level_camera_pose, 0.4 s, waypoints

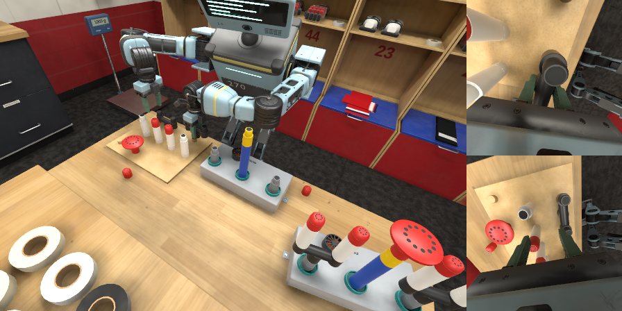R -315 536 839, 0 100 0, 51 0 86, 57. L -125 639 796, 0 100 -1, 53 1 85, 32. Base. Camera 705, 5 70 72, 100 -7 0
R421634460500600500551500586057 L469660449500600499553501585032 B500500500

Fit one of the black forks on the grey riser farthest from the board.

R429647473500600500552500585057 L498644433500600500553500585026
